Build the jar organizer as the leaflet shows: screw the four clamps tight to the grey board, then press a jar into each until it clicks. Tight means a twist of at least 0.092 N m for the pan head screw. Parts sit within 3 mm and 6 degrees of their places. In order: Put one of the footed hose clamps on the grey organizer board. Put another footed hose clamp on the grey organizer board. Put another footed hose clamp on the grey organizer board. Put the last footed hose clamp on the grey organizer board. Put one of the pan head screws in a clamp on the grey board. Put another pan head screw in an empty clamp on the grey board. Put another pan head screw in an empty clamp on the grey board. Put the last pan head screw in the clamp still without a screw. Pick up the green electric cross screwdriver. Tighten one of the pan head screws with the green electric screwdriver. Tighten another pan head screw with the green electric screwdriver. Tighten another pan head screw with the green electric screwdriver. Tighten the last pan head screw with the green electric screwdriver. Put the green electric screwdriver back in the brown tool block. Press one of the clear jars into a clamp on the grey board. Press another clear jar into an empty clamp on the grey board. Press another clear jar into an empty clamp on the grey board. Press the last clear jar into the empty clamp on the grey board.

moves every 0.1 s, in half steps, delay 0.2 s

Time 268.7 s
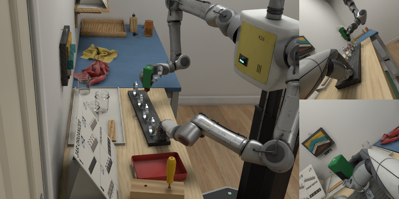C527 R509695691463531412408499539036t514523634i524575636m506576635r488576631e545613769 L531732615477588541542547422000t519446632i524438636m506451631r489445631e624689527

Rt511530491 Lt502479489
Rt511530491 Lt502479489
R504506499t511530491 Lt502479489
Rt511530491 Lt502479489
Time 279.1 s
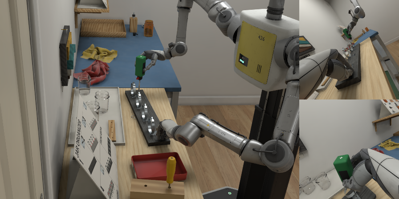C527 R500692723443559443424487564037t514522634i524575635m506576635r489574630e561595775 L531732615477588541542547422000t519445632i524438636m506450632r489445631e624689527

Rt515532491 Lt502480489
R502504498t515532491 Lt502480489
Rt515532491 Lt502480489
R504504499t515532491 Lt502480489
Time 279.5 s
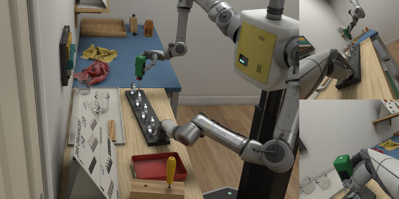C527 R500693723443559443424487564037t514522634i524575635m506576635r489574630e560596775 L531732615477588541542547422000t519445632i524438636m506450632r489445631e624689527

Rt515532491 Lt502480489
R502504500t515532491 Lt502480489
R502506498500500500500t515532491i499482495 Lt502480489
Rt515532491 Lt502480489
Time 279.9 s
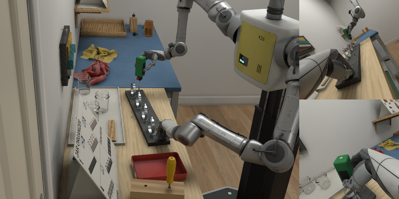C527 R500693724443559443424487564037t514522634i524575635m506576635r489574630e560596775 L531732615477588541542547422000t519445632i524438636m506450632r489445631e624689527

Rt515532491m499490498 Lt502480489
Rt515532491 Lt502480489
Rt515532491 Lt502480489
Rt515532490 Lt502480489
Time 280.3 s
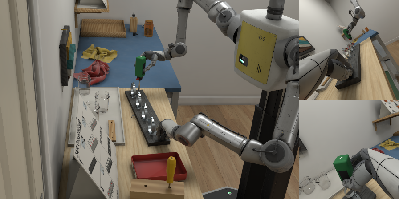C527 R500693723442558443424487564037t514523634i525575635m506576636r489574630e560596775 L531732615477588541542547422000t519445632i524438636m506450632r489445631e624689527

R502506500t515532490 Lt502480489
Rt515532491 Lt502480489
Rt515531491 Lt502480489
Rt515531491 Lt502480489
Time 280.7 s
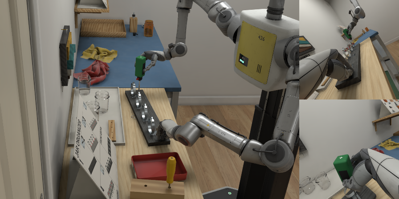C527 R500693723442558443424487564037t514523634i525575635m505576636r489574630e560596775 L531732615477588541542547422000t519445632i524438636m506450632r489445631e624689527

Rt515531491 Lt502480489
R502504498t515532491 Lt502480489
Rt515532491 Lt502480489
R502506498t515531491 Lt502480489
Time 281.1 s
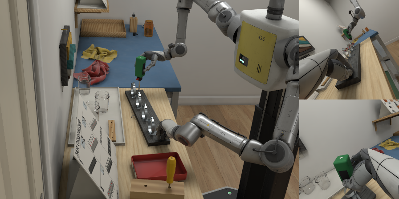C527 R500693723442558443424487564037t514523634i525575635m505576636r489574630e560596775 L531732615477588541542547422000t519445632i524438636m506450632r489445631e624689527

Rt515531491 Lt502480489
Rt515531491 Lt502480489
Rt515531491 Lt502480489
Rt515531491 Lt502480489
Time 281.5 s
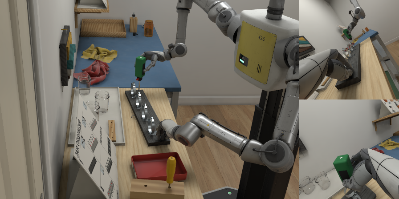C527 R500694723442558443424487564037t514523634i525575635m505576636r489574630e559597775 L531732615477588541542547422000t519445632i524438636m506450632r489445631e624689527

Rt515531491r500496499 Lt502480489
R504506499t515531491 Lt502480489
Rt515532491 Lt502480489
Rt515531491m500490497 Lt502480489
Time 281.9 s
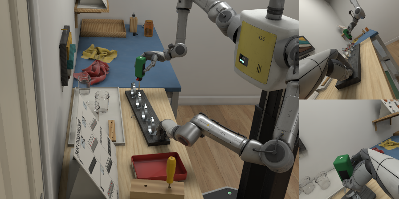C527 R500694723442558443424487564037t514523634i525575635m505576636r489574630e559597775 L531732615477588541542547422000t519445632i524438636m506450632r489445631e624689527

Rt515531491 Lt502480489
Rt515531491 Lt502480489
Rt515531491 Lt502480489
Rt515532491 Lt502480489
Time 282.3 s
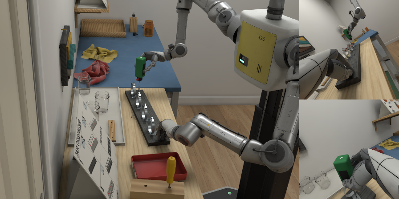C527 R500694724442558443424487564037t514523634i525575635m505576636r489574630e559597775 L531732615477588541542547422000t519445632i524438636m506450632r489445631e624689527

Rt515532491 Lt502480489
Rt515531491 Lt502480489
Rt515531491 Lt502480489
Rt515532491 Lt502480489
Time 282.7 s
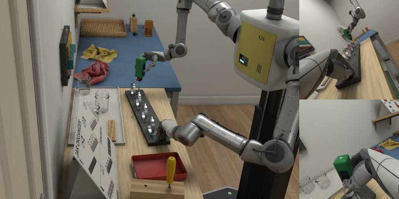C527 R500694723442559443424487564037t514523634i525575635m505576636r489574630e559597775 L531732615477588541542547422000t519445632i524438636m506450632r489445631e624689527

R502502498t515532491 Lt502480489
Rt515532491 Lt502480489
Rt515531491 Lt502480489
Rt515532491 Lt502480489
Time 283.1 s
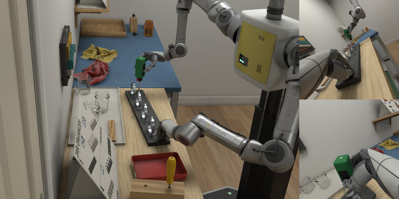C527 R500694723442559443424487564037t514523634i525575635m505576636r489574630e559597775 L531732615477588541542547422000t519445632i524438636m506450632r489445631e624689527

Rt515532491 Lt502480489
Rt515532491 Lt502480489
R502504498t515532491 Lt502480489
R502506498t515532491i498482495 Lt502480489
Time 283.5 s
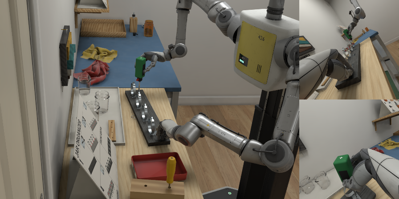C527 R500694723442559443424487564037t514522634i525575635m505576636r489574630e559597775 L531732615477588541542547422000t519445632i524438636m506450632r489445631e624689527

Rt515532491 Lt502480489
Rt515531491 Lt502480489
Rt515531491 Lt502480489
Rt515531491 Lt502480489
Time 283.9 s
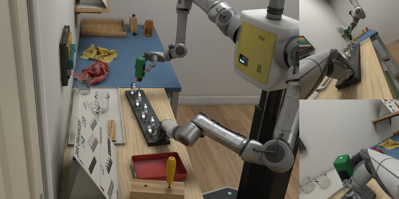C527 R500695723442558443424487564037t514523634i525575635m505576636r489574630e559597775 L531732615477588541542547422000t519445632i524438636m506450632r489445631e624689527

Rt515531491 Lt502480489
Rt515532491 Lt502480489
Rt515531491 Lt502480489
Rt515531491m500488496 Lt502480489
